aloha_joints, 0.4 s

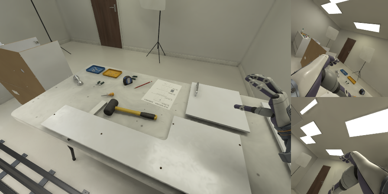R joints -24 46 31 120 -9 29 78, 468 -349 291, 82 56 -16, 15 5 99, 96, tips 15 -12 123, 21 106 124, 4 106 125, -13 107 122, -28 104 102. L joints 5 37 80 126 82 -88 50, 336 517 383, 79 -55 -27, -61 -73 -30, 96, tips 15 12 123, 21 -106 124, 4 -106 125, -13 -107 122, -28 -104 102. Torso joints 586. Base. Head 1 41. Camera 134 1 566, 75 1 -66, 1 -100 0
[0.086, 0.652, 1.392, 2.205, 1.426, -1.543, 0.878, 1.00, 0.015, 0.012, 0.123, 0.021, -0.106, 0.124, 0.004, -0.106, 0.125, -0.013, -0.107, 0.122, -0.028, -0.104, 0.102, -0.419, 0.807, 0.535, 2.096, -0.163, 0.501, 1.366, 1.00, 0.015, -0.012, 0.123, 0.021, 0.106, 0.124, 0.004, 0.106, 0.125, -0.013, 0.107, 0.122, -0.028, 0.104, 0.102, 0.586, 0.000, 0.000, 0.000, 0.010, 0.720]

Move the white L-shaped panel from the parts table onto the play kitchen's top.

[0.086, 0.650, 1.393, 2.206, 1.425, -1.543, 0.876, 1.00, 0.015, 0.012, 0.123, 0.021, -0.106, 0.124, 0.004, -0.106, 0.125, -0.013, -0.107, 0.122, -0.028, -0.104, 0.102, -0.694, 0.735, 0.785, 2.087, -0.355, 0.676, 1.536, 1.00, 0.015, -0.012, 0.123, 0.021, 0.106, 0.124, 0.004, 0.106, 0.125, -0.013, 0.107, 0.122, -0.028, 0.104, 0.102, 0.587, 0.000, 0.000, 0.000, 0.010, 0.720]
